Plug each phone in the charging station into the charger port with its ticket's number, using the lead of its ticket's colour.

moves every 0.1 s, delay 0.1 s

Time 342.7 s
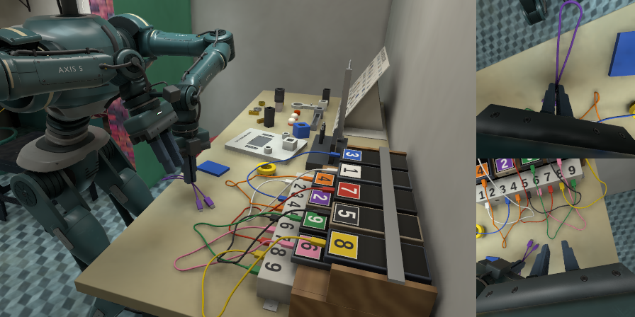C527 R467588409540591487468500405024e391534365 L467619446505600493580500560005e485546521

L502515498
L502511498
L501507498500500500527
L500504499
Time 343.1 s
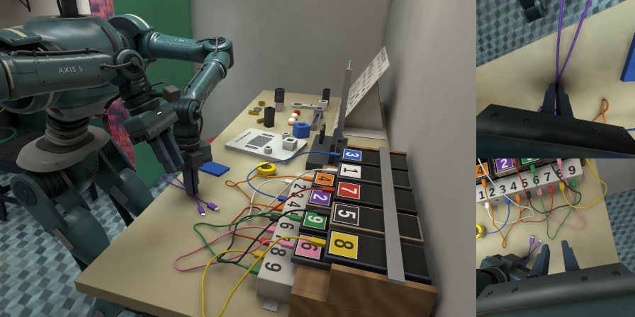C527 R467588409540591487468500405024e391534365 L468626445505600493580500560005e484550519

hold
hold
hold
hold
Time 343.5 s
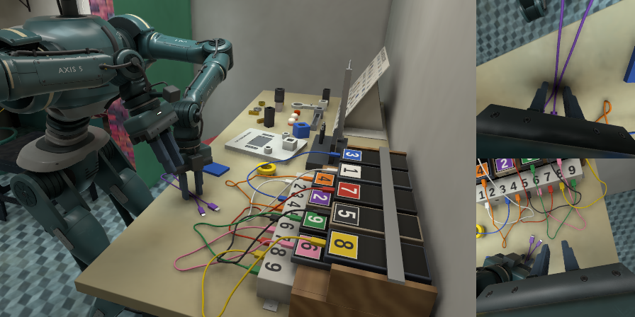C527 R467588409540591487468500405024e391534365 L468627445505600493580500560032e484551519

hold
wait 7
R507502499500504500496 L500500499500500500489
R515504498500509500500 L500499499
R520506498500513500500 L500496500
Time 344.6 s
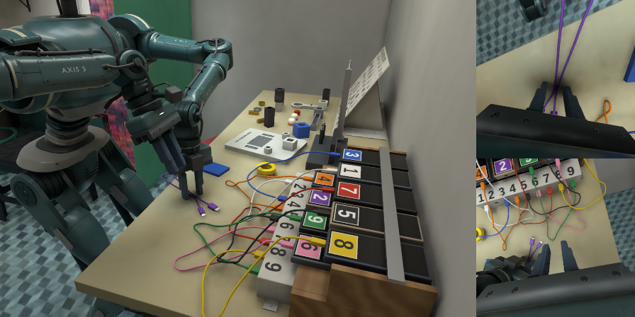C527 R469588409539591485464500407020e392534366 L468627445505600493580500560027e484551519

R522506497500515500500 L500493501
R522505495500517500500 L501489501
R520504495500517500500 L503487501
R519503495500517500500e524495511 L506489499497498498500
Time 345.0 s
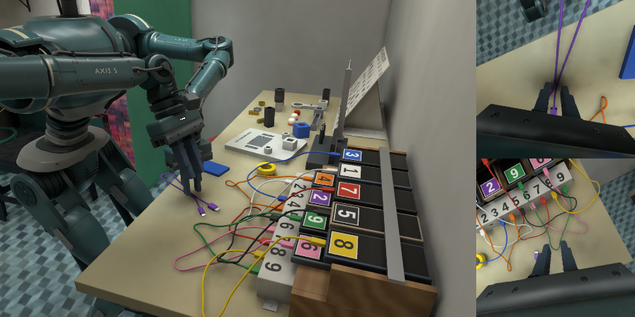C527 R478591407534591476443500418020e403533369 L469624445505600493580500560021e484549519

R518503496500517500500 L509493496494496495500
R518504497500517499500 L511497493492495493500
R516505499500517499500 L511500490491495493500
R512506503500517500500 L511501489492495493500
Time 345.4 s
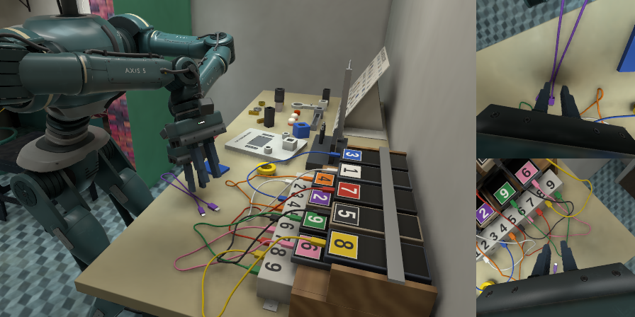C527 R485592405528591469426500432020e414531374 L472621443512598486577500564021e485547522

R508508507500517500500 L510500489492495493500
R504509509500517500500 L508499489492495493500
R500509511500517500500 L508498489493495493500e498498494
R498508511500516500500 L509497487495496495500e497497492
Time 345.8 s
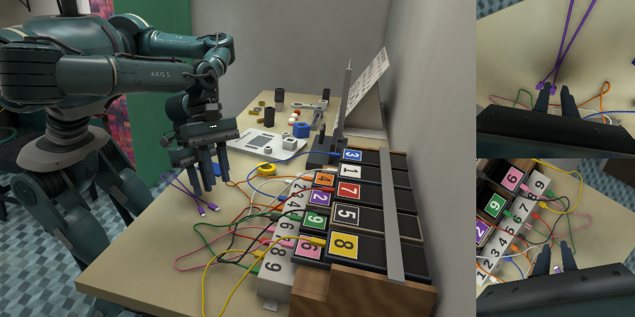C527 R489595408519591463411500454020e423533380 L477621438524594475572500569021e485547521

R497508510500515500500 L509496487497497497500
R497507509500511500500 L506498491
R497506509500507500500e508499508 L503500495
hold
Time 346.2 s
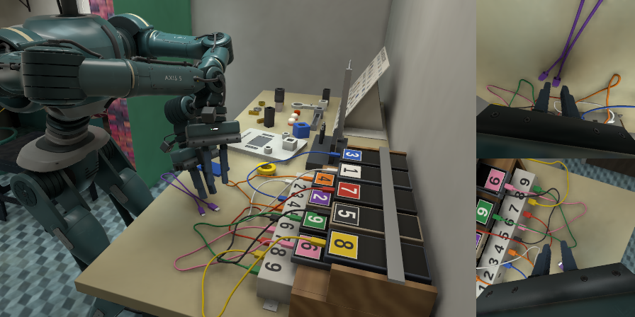C527 R488599412510591460403500476020e429535385 L480620433530591471569500573021e484547518

R500501502
hold
R500500500
L501501500
L504504499501500500500
L506507498502500501500
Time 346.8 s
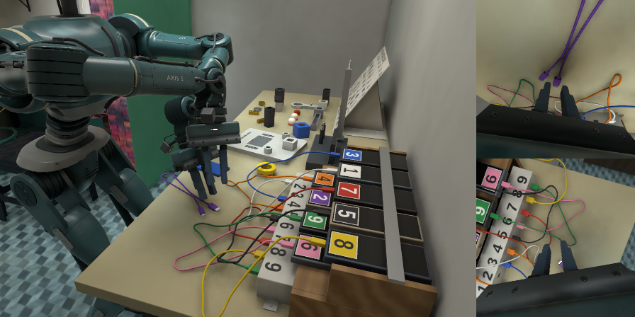C527 R488600413510591459403500477020e430534386 L480620433530591471569500572021e484547518

L504510498501500502500
L502510499501500501500
L501508500
L500505500500500500500
